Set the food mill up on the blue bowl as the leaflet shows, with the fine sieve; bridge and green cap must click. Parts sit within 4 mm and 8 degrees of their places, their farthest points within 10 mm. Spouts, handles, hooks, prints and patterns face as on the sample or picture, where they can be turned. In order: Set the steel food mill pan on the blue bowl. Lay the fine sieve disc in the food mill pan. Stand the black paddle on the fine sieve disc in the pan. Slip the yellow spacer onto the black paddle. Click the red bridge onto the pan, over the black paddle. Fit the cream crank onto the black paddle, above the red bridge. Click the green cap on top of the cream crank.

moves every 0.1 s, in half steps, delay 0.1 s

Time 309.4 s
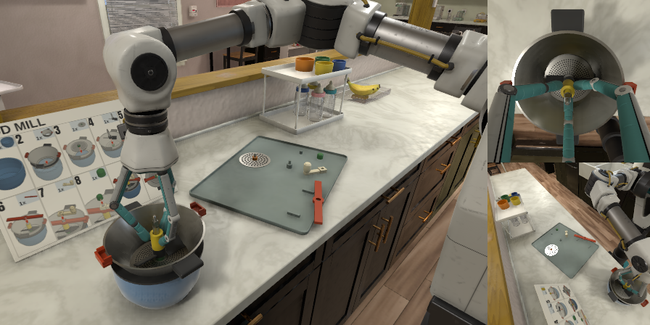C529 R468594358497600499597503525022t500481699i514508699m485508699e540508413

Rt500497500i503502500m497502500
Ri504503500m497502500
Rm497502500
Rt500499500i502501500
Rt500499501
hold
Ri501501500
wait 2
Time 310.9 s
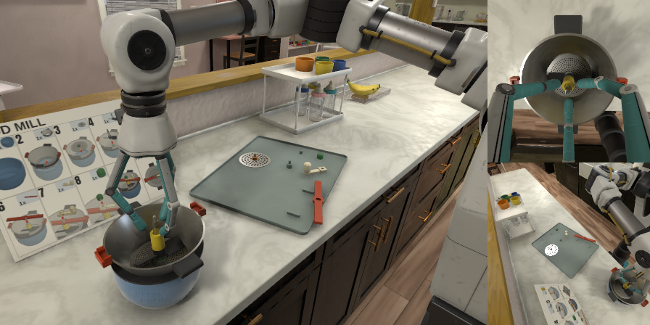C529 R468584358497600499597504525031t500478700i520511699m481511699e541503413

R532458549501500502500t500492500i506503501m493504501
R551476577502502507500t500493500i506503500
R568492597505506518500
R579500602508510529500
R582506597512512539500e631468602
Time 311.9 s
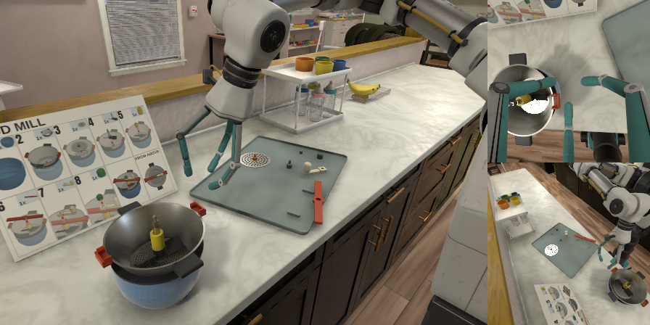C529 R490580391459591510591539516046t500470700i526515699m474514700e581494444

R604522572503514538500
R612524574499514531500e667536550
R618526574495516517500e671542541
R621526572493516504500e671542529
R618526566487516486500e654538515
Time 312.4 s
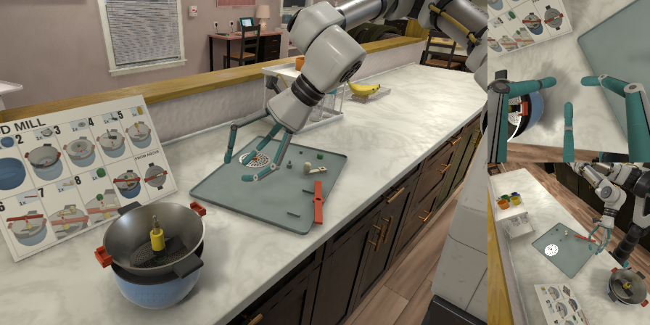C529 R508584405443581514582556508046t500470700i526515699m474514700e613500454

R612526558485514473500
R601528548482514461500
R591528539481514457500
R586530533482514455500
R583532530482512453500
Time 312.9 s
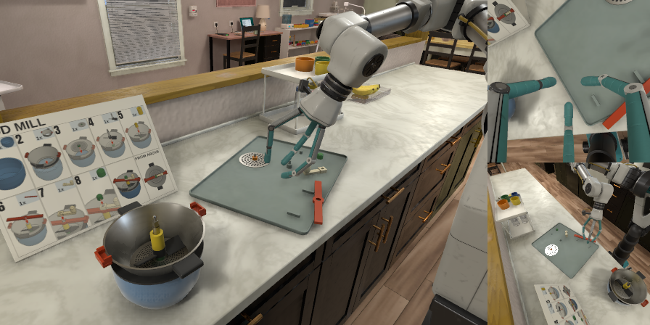C529 R532591417464593510593536493046t500470700i526515699m474514700e631505455

R583536528482512453500e521514500
R583544524484512454500
R583562522488512457500
R582576518490510464500
R565580513493508475500
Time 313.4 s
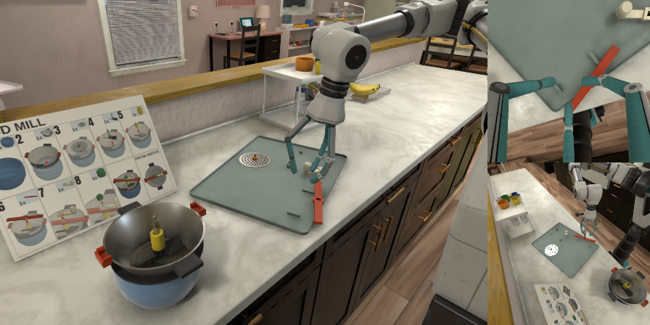C529 R550602422494600502598507484046t500470700i526515699m474514700e633509456

R544570506496504484500
R523548500
hold
hold
hold
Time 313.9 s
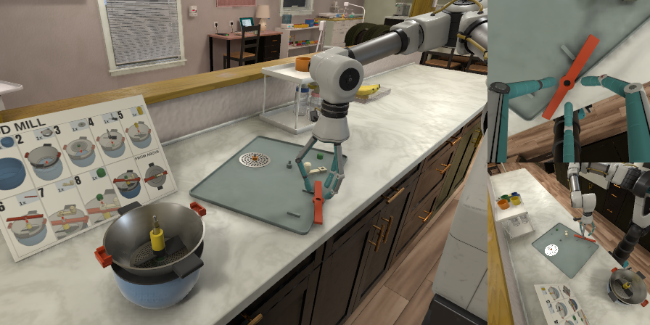C529 R556611424500600500598500482046t500470700i526515699m474514700e633513457

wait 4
R499498498
hold
hold
R499512498
R499528498
R499538496
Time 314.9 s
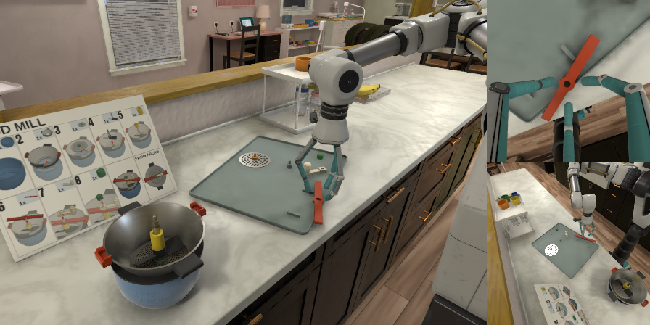C529 R556613424500600500598500482046t500470700i526515699m474514700e633514457

R499536496e497514503
R499526496e499508502
hold
R501506498
hold
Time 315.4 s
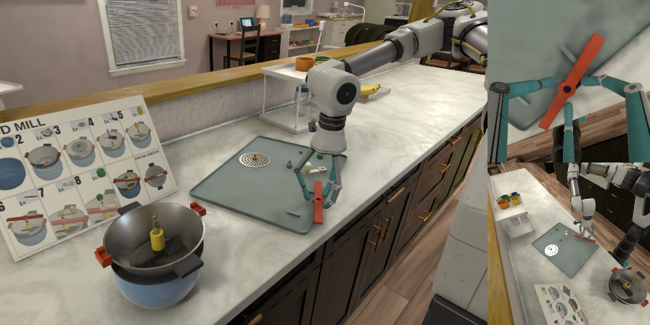C529 R556618424500600500598500482046t500470700i526514699m474514700e631515458

hold
Rt500503500i498499501m503498500
Rt500505500i496498501m505497500
Rt500505500i496498500m505497500
R499500496t500505500i495497500m505497500
Rt500505500i495497500
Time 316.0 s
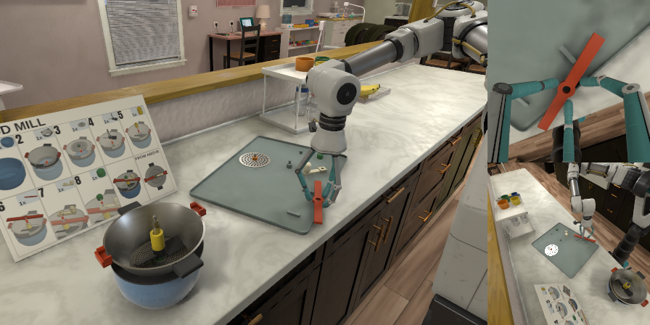C529 R556618424501600500598500482035t500476700i522513700m480511700e631515458

Rt500501500m501500500
Rt500504499i496498499m505497498
Rt500508497i491495497m511493496
Rt500512496i486492495m515490494
hold
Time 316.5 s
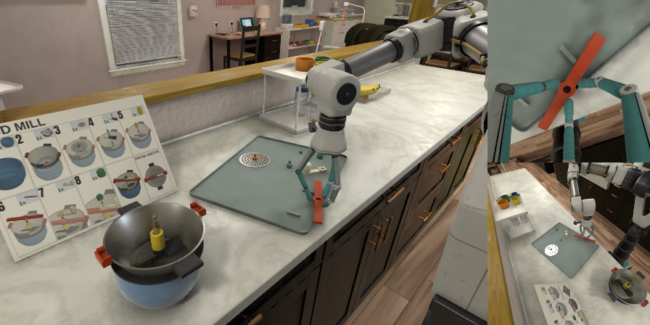C529 R556618424501600500598500482030t500478699i519512699m483511699e631515458

Rt500511497i489492496m512490496
R499492496t500512497i491492497m510491497
R499484496t500508498i495494498m505493498
R499478498
R501476498i496493498
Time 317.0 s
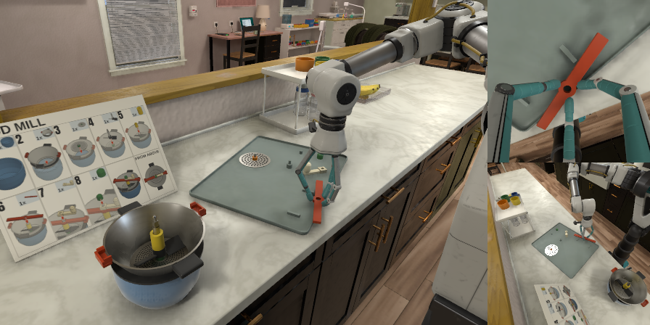C529 R556617423500600500598500482028t500478699i517512699m483510699e631515458

R501482498
hold
hold
hold
hold
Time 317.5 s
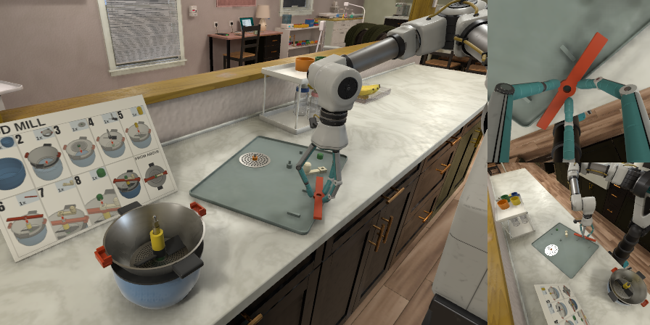C529 R556615424500600500598500482029t500478699i518511699m484510699e632514457

R497478497499500502500
R491456495501502504500
R472428490503504511500
R455410483505508520500t500510497i496493498m505493498e513466489
R436408477508510529500
R429420473508514538500
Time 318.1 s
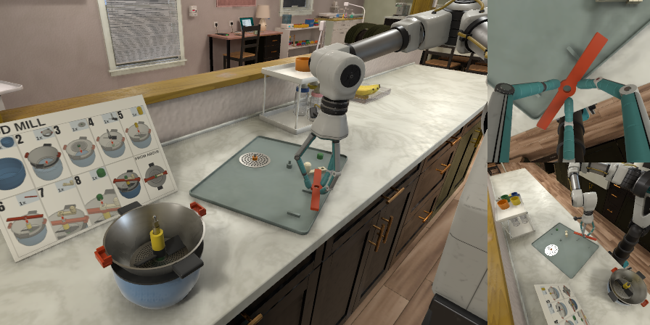C529 R551605423494600501598507479029t500478699i518511699m483510699e633509456

R423434470508514544500
R420446468508516546500
R419454464507516548500
R414460458507516548500e483488501
R410464453505516547500e464488502
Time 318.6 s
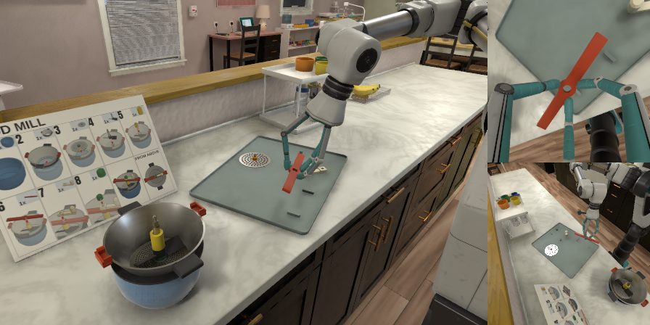C529 R534593418466594509589535471029t500478699i518511699m483510699e632506456

R403466447503516547500e441482502
R395468438499516539500e409478499
R387468430496518530500e377474494
R381468422491518516500e353472484
R378470417487520502500e339472472
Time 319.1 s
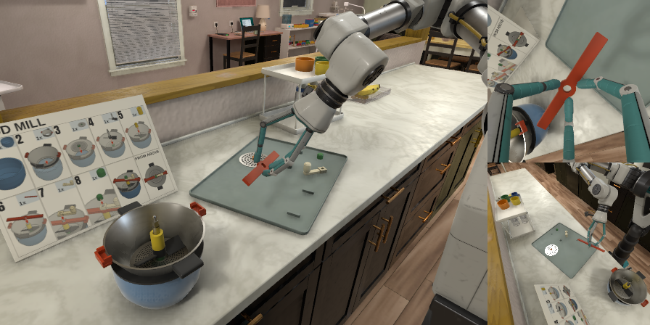C529 R511585406444581514572557460029t500478699i518511699m483510699e611500454

R381472414484520489500e337472459
R388474411482520476500e342478450
R398474414481518465500t500511497i495491498m506491498e350484442
R406474415480516461500i496492498m505492498e360492437
R414476415481516459500t500509498m504492498
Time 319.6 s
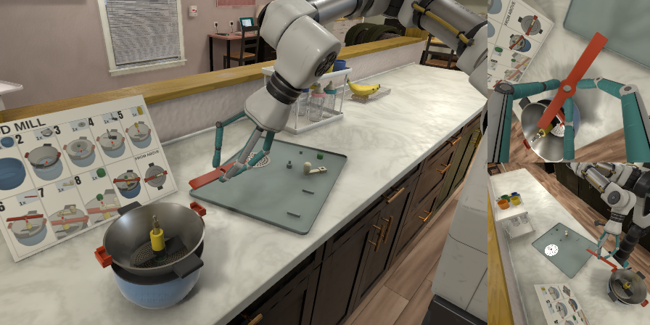C529 R492582391456589512573543446029t500478699i519511699m483510699e579495443

R419478414481516459500m505492497
R420480410483516458500t500511497i494491498m506491497
R421480406485516458500t500514496i493491497m508490497
R421482398488514463500t500513496i492490497
R423484390490512470500
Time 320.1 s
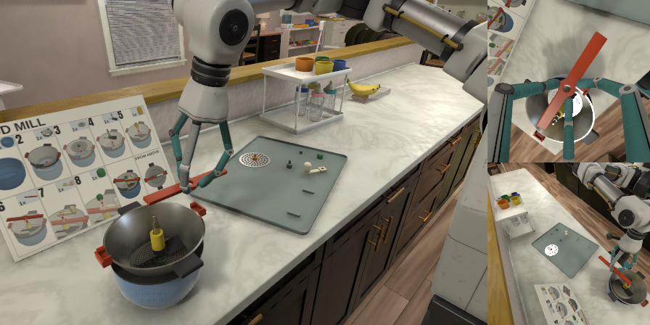C529 R478578374485599505574514435028t500478699i519510699m484509699e553498425

R437488401493508479500
R452494420
R473496449t500509498i497494499m503493498
R487498473
hold
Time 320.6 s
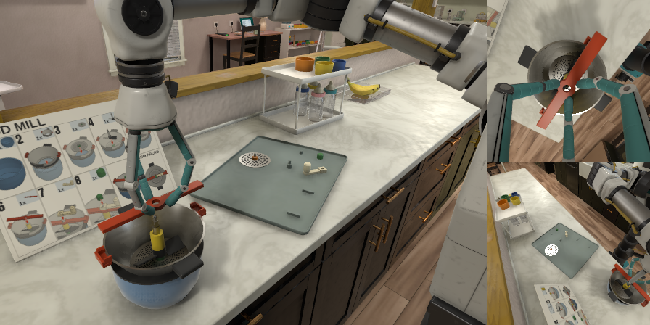C529 R468577357498600502572503431029t500477699i519510699m483509699e541500411

Rt500511497i496493498
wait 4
R502498499
hold
hold
R502498499
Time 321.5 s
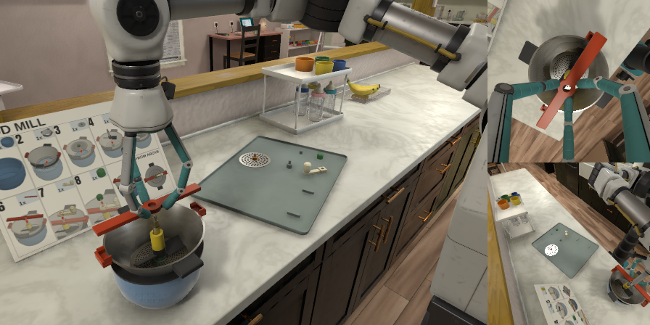C529 R468577357497600502572504431029t500477699i519510699m483509699e541500410

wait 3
R501510496499500498500
R499522496496500493500
R499532496
R499534498496500493500
R499532498
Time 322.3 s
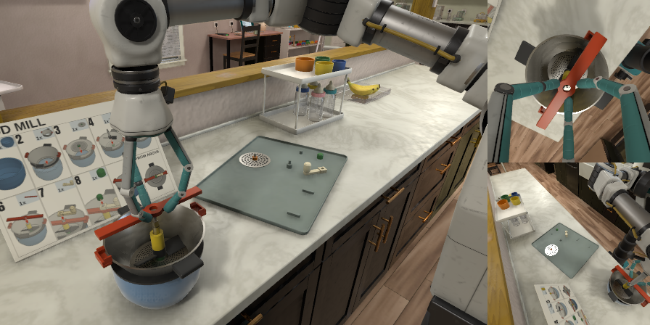C529 R468581357500600500572500431029t500477699i519510699m483509699e539503410

R499530498
R499528498
R499528498
R499524498
R501522498
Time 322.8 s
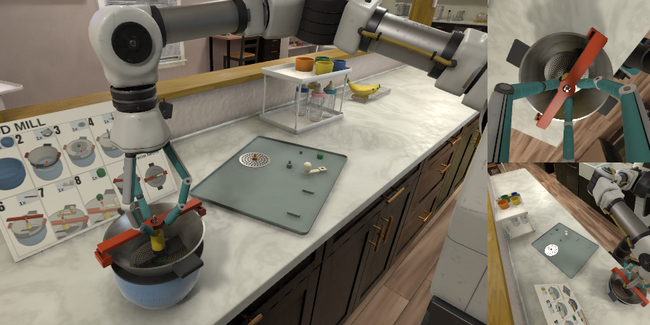C529 R468587357501600499572499431029t500477699i519510699m483509699e538507410

R501516498
hold
hold
hold
hold
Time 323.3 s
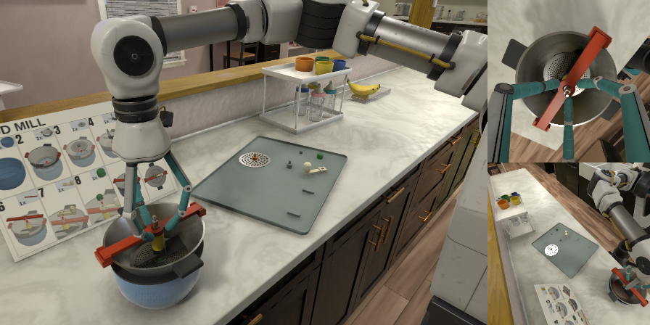C529 R468589357501600499572499431029t500477699i519510699m483509699e538508411

R501504498t500517495i489488495m511488495
R501508498t500524492i479482490m521482490
R501512498t500525491i477481489m523481489
R501514498t500527490i477480488m523480488
R501518498t500530489i474478487m525478487
R502522499t500533487i471476485m527476485
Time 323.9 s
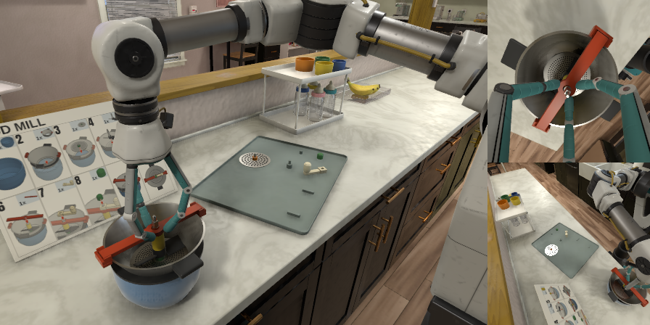C529 R468590357501600499572499431024t500478698i516509697m487508698e538509411

R502524499t500534487i470475484m528475484
R502526499t500533487
R502526501t500533488i465480483m534479482
hold
hold
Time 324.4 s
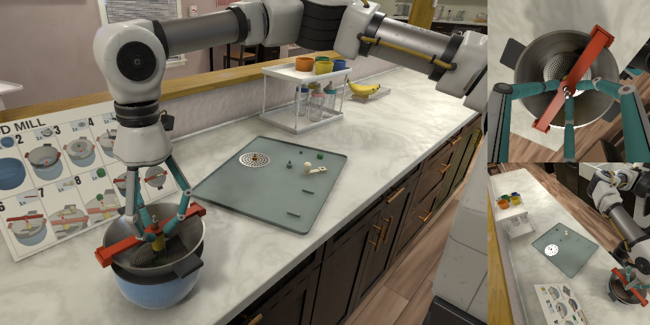C529 R468591357500600499572499431021t500479697i514510696m489509697e538509411

hold
R503514497
R503504497
R503494497
R503486497
R503486497
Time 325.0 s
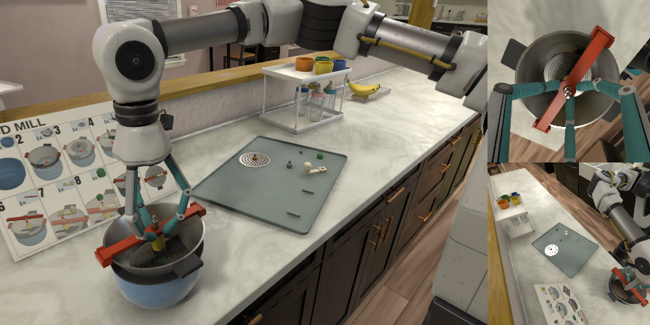C529 R467590357501600499572499431022t500480697i514510697m489509697e538509411

hold
hold
R503492497
hold
Rt500530489i467476482m534478481
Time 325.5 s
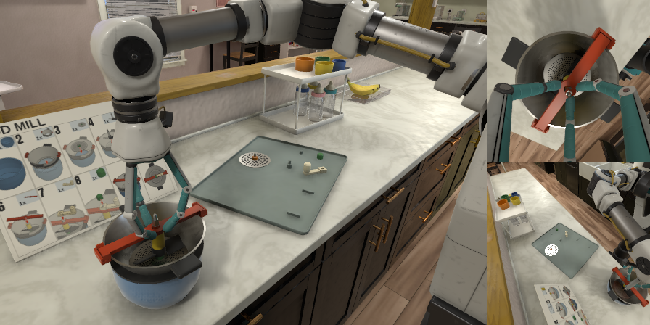C529 R468589357501600499572499431022t500480697i514511697m489509697e538508411

hold
R501496496500496500500
R499498496500494500500
R497502497500494500500
R499506498t500523492i474482488m526484487
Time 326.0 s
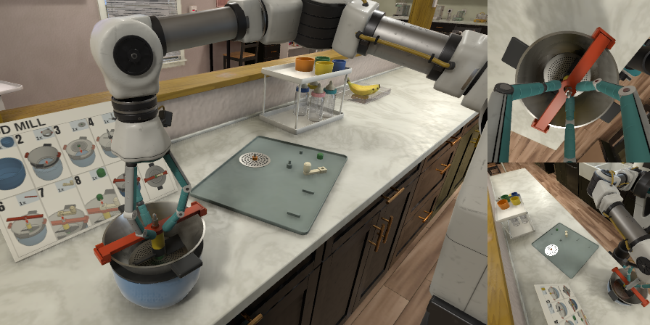C529 R467589357501600499574499433022t500480697i514511697m489509697e538508410

Rt500508498i491494497m509494497
Rt500499500i500501500m499500500
Rt500499500i501500500m499500500
Rt500499500i501500500
Rt500499500i502500500m499500500
Rt500495500i506502500m494503500
Rt500492501i509503501m488505501
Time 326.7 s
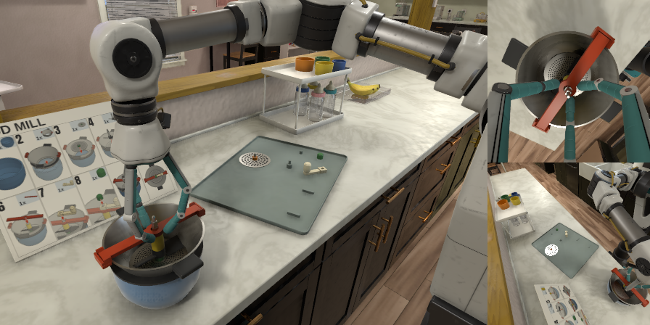C529 R467590357501600499574499433032t500475698i518513698m484512698e538509410

Ri508502501m489504501
Rt500498501m494501501
R501498496
hold
hold
R501478498i501500501
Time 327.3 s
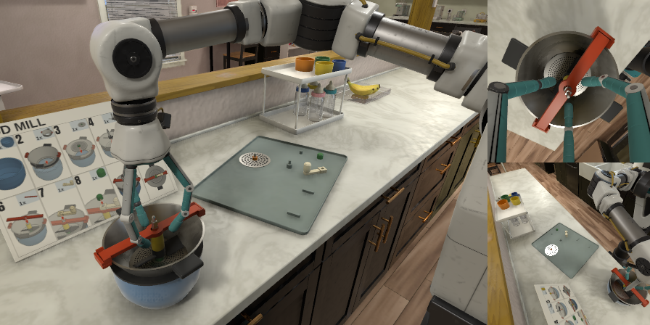C529 R467590357501600499574499433047t500470699i526515699m474515699e538509410

R501456498
R502436501
R504430507t500502500i498498500m502499500
R515440534t500504500i495497500m504498500
R525458565501500502500t500504500m504498500
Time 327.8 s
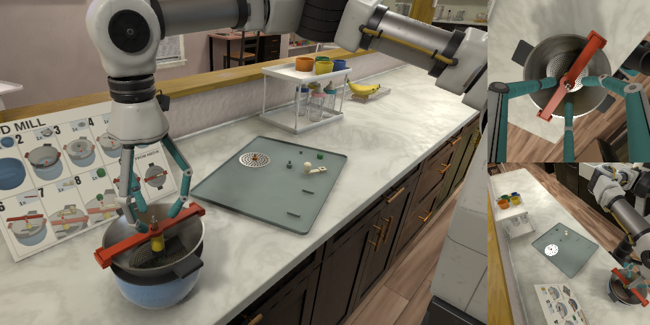C529 R468580358501600499574499433043t500472699i524514700m476514699e540504411

R541476597505504510500t500504500i496498500m504498500
R552488617508508521500t500504499i494497498m506497498
R560496617514512531500t500513496i483490494m517490494e610462603
R561500607516516540500t500501500i497498500m502499500
R560502594516516544500t500496502i506503502m494503502
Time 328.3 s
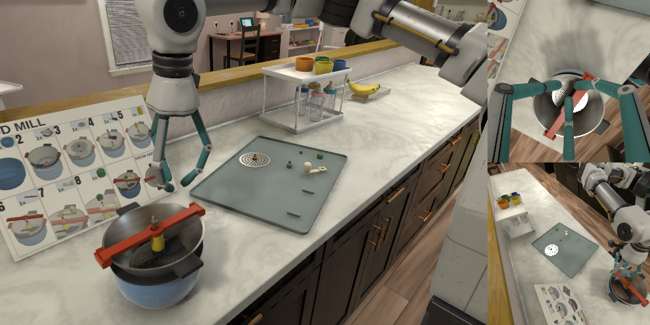C529 R476578382484598507568516429021t500480698i513507698m486508697e556498429

R558506586516518546500m491505503
R560508582516518546500
R560510580514518546500
R561510578514516546500
R563512577511516547500
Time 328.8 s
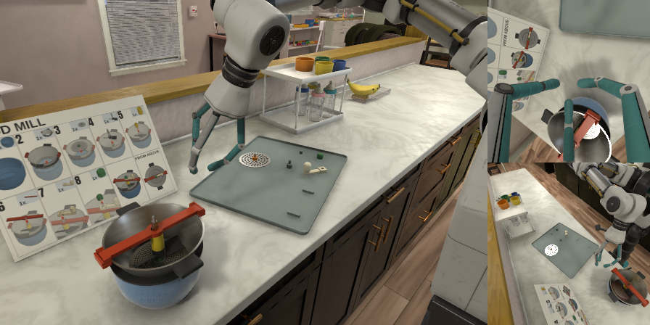C529 R486579400455587519550542425033t500477699i520511699m480511699e579493443

R570512583509516546500
R576514589508518546500e642530556
R586516598502518538500e656542549
R595516604496520530500e673550542
R600516608487520517500e687558531
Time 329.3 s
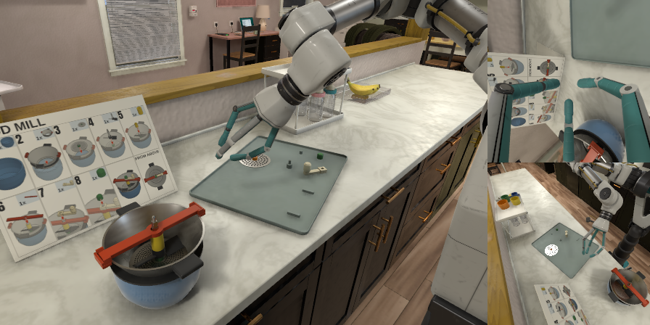C529 R498581418437573527529554421033t500477699i520511699m480511699e607499453

R602516607482522505500e681552515
R600516600476522489500
R594516592473520478500
R584514583472518469500
R576514574471518463500
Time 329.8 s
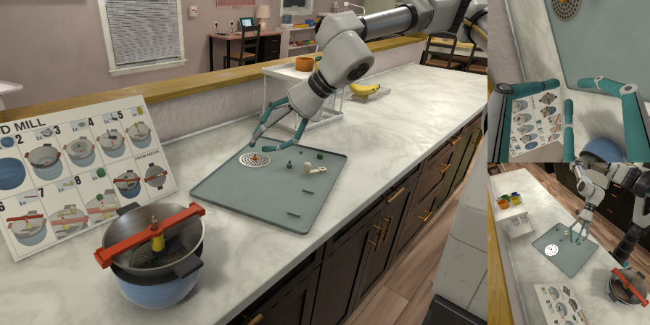C529 R519585440447582523520538410033t500477699i520511699m480511699e636507455

R572514567470518460500e535512494
R570516560470516458500e520504495
R569518555472516459500
R572522554473516457500
R574528555475518457500
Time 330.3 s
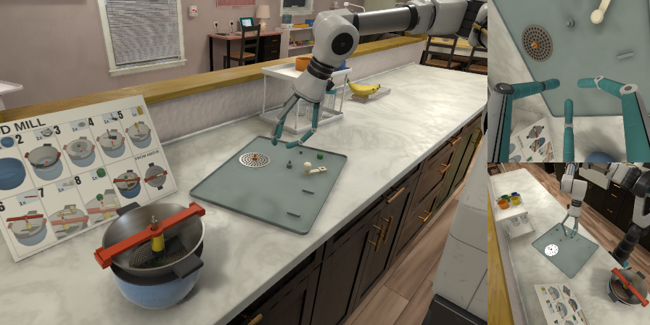C529 R535590451475596511517515403033t500477699i520511699m480511699e640508454

R576538555477518456500
R582554555480516461500
R583568551485514466500
R570574539490510476500e507528504
R549570525e510524503
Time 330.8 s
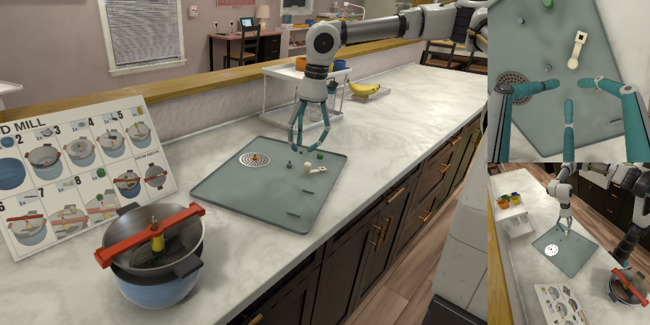C529 R550601461497600501509501400033t500477699i520511699m480511699e639512456

R526548512
hold
hold
hold
hold
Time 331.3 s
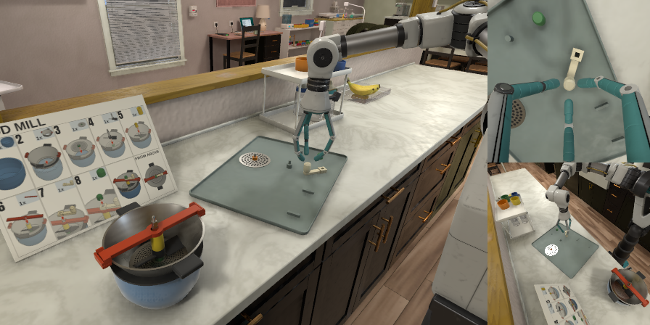C529 R553607463500600500508500400033t500477699i520511699m480511699e640514456

hold
hold
hold
R497496495
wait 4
R501516496
R501536496
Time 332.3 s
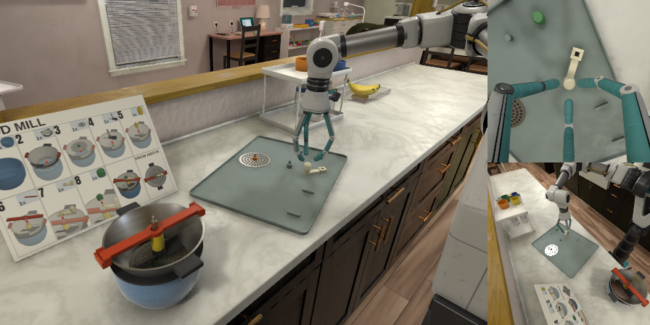C529 R553607462500600500508500400033t500477699i520511699m480511699e639514456

R503550497
R501548496
R501534498500500500500
hold
hold
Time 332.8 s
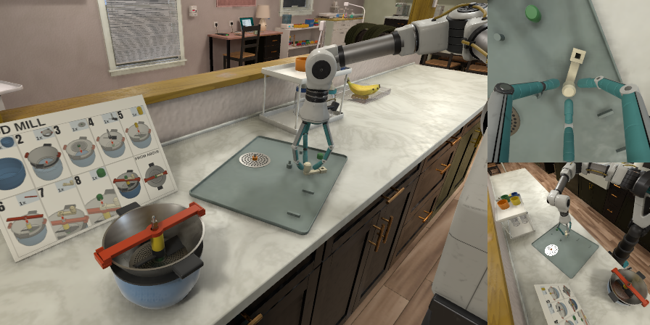C529 R553615462500600500508500400033t500477699i520511699m480511699e638517457

Rt500503500i498499500m501499500
Rt500505500i496498500m503498500
Rt500505500
Rt500505500i496498500m503498500
Rt500504500i497498500m503498500
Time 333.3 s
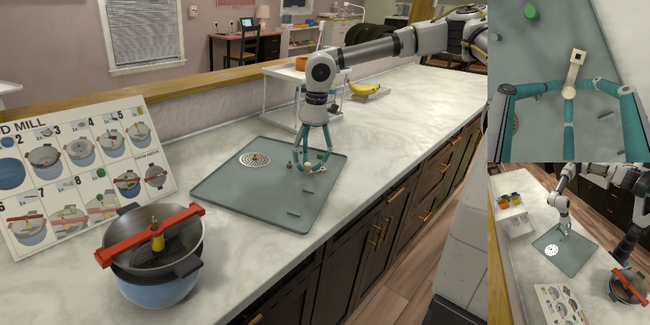C529 R553616462500600500508500400023t500483699i516509699m483509699e638517457

Ri497498500m503498500
Ri499499500m501500500
Rt500505498i494496498m505497498
R499496496t500507497i491495497m507496497
R499490496t500507497m508496497
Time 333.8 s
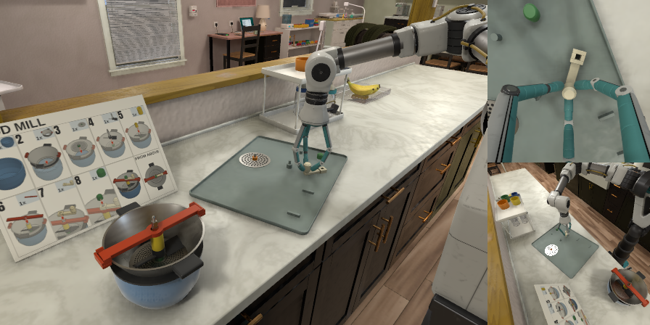C529 R553616462500600500508500400018t500486699i514508699m486508698e638517457

R499484496t500506498
R499478496
R501476496t500505499i491494497
hold
R501488498
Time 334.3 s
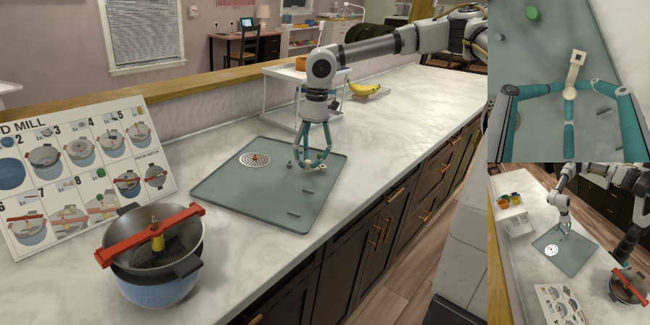C529 R553613462500600500508500400018t500486699i514508699m486508698e639516456

hold
hold
hold
R497478495
R492456491501496502500
R480432484504486507500e506476493
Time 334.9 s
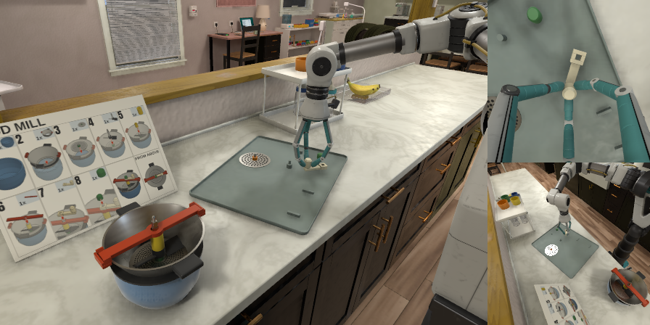C529 R553611462500600500508500400018t500486699i514508699m486508698e639515456

R468422474507474510500
R461426468510464515500
R459438467514458517500
R461452468513456518500
R465462471516454517500
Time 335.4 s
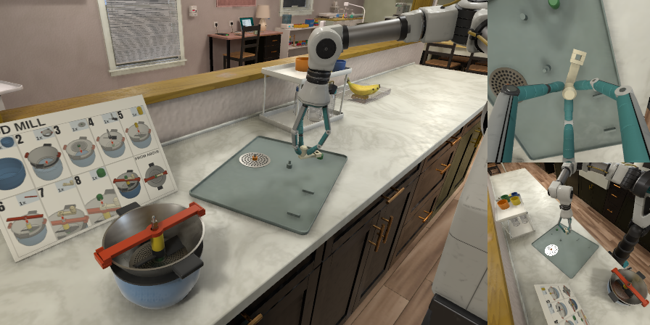C529 R546598458490599505530508405018t500486699i514508699m486508698e641511455

R465468469516454517500
R467472470518454516500
R465474469520456516500
R465476469520456516500
R466478467523456515500e514494496
